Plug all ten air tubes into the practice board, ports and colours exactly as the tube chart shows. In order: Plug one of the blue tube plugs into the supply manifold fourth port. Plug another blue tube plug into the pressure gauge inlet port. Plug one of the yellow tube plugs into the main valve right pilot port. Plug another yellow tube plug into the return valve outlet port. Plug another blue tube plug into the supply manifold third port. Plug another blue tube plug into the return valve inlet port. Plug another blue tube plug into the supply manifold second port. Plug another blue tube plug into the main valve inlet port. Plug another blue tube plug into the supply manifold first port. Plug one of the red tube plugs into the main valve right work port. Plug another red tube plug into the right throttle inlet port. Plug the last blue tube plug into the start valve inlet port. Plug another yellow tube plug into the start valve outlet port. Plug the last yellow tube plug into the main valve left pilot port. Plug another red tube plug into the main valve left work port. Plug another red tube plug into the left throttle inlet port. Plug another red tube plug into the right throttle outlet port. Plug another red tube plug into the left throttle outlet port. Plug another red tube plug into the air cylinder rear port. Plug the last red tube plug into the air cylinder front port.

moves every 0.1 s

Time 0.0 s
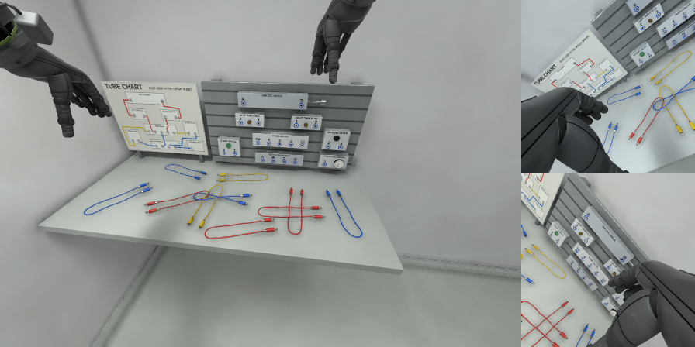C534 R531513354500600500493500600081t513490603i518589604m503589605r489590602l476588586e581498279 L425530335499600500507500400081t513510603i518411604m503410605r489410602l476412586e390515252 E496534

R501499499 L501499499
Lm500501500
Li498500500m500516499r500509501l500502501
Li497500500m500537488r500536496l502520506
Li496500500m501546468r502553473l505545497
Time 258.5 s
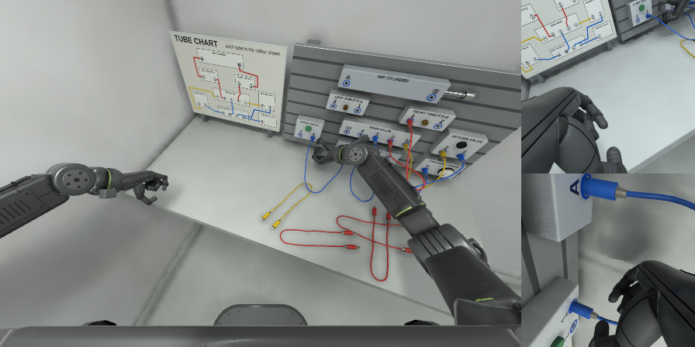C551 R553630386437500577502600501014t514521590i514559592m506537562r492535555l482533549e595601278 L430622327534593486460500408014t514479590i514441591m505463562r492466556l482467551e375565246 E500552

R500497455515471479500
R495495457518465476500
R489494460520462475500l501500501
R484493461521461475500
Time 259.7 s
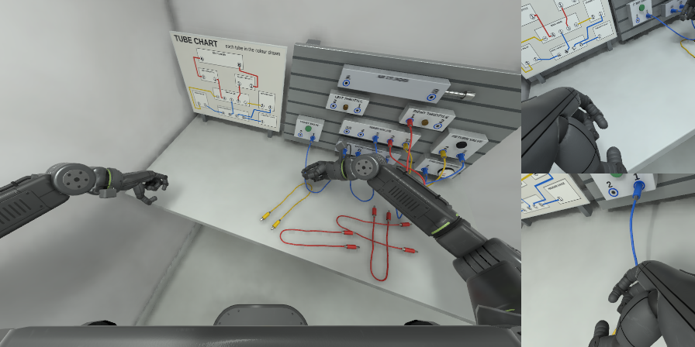C551 R534627349411543483510554584014t514521590i514559592m506537562r492534556l482533550e608595270 L430622327534593486460500408014t514479590i514441591m505463562r492466556l482467551e375565246 E500552

R466503475527459486500
R466506477527459487500
R468510478527460488500
R469513479528460489500
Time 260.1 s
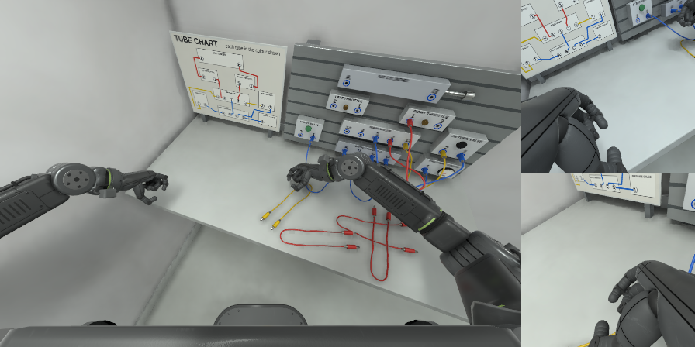C551 R524629341433564463475527593014t514521590i514559592m506537562r492534556l482533550e604596274 L430622327534593486460500408014t514479590i514441591m505463562r492466556l482467551e375565246 E500552

R471520479528459491500
R472528479529459492500
R477528483524466494500
R486519488516478496500
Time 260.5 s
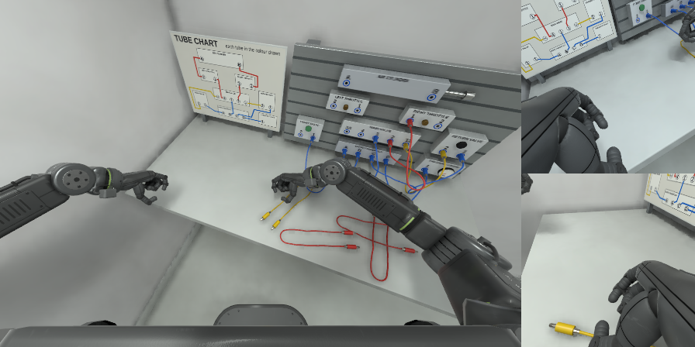C551 R515638334457582461438505578014t514521590i514559592m506537562r492534556l482533550e598599277 L430622327534593486460500408014t514479590i514441591m505463562r492466556l482467551e375565246 E500552

hold
hold
hold
hold
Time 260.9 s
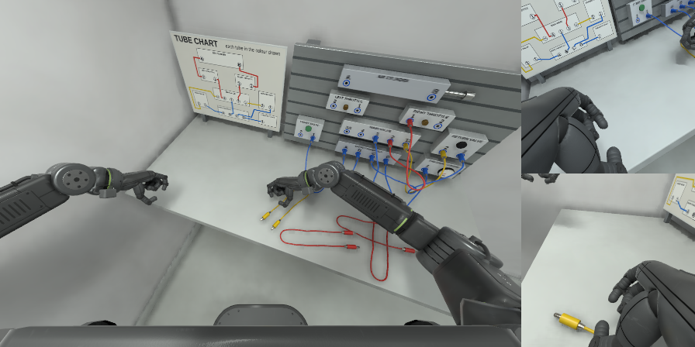C551 R514640333462585463431501572014t514521590i514559592m506537562r492534556l482533550e597600277 L430622327534593486460500408014t514479590i514441591m505463562r492466556l482467551e375565246 E500552

R494504493t500503500i500497500
R488509487t500502499i500498499e497504498
R483515482500500501500t500503499i500497499m500500498r500500498l500500498e495507496
R483518482t500499500i500499500m500500501r500501500l500499500
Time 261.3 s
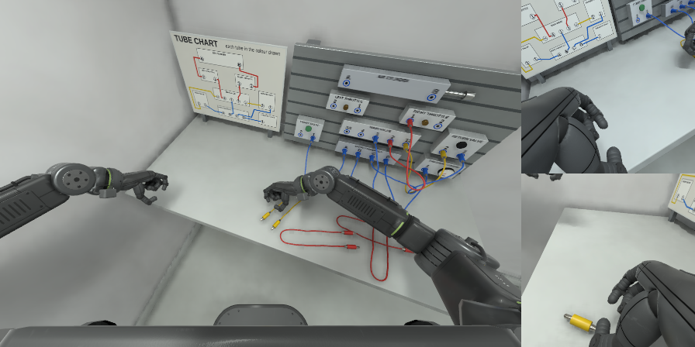C551 R510643329462585463431500572011t514523590i514556591m506537561r492534555l482533549e596601277 L430622327534593486460500408014t514479590i514441591m505463562r492466556l482467551e375565246 E500552

R487521485t500501500i500497500m500500499r500500499l500500499
R490523489t500500501i500500501m500500501r500500501l500500501
R494521493t500501500i500499500
R497518495i500501500
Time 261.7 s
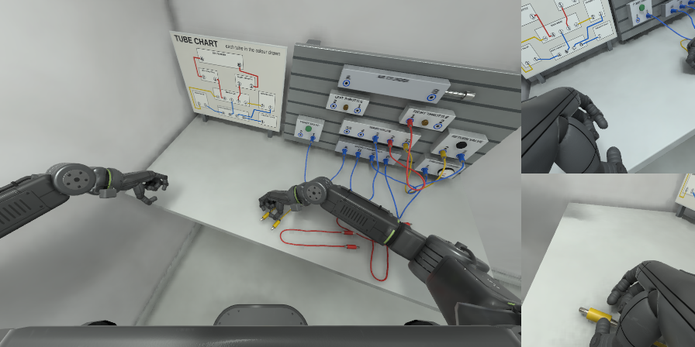C551 R507650326461584463431500572010t514524590i515555591m506537562r492534555l482533550e594604275 L430622327534593486460500408014t514479590i514441591m505463562r492466556l482467551e375565246 E500552

hold
hold
R501501499
hold
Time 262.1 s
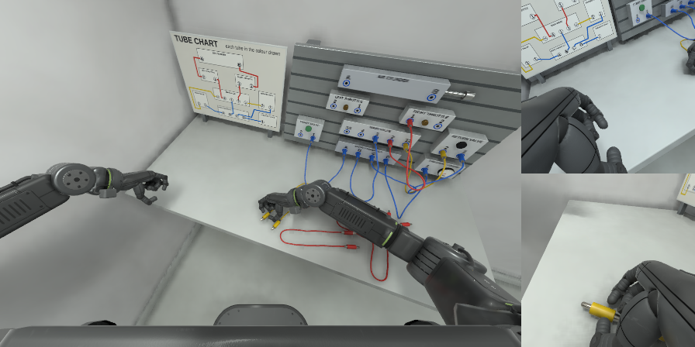C551 R507652326461584463431500572010t514524590i515556591m506537562r492534556l482533550e593605274 L430622327534593486460500408014t514479590i514441591m505463562r492466556l482467551e375565246 E500552

hold
hold
Rt500504500i500496500
Ri500495500
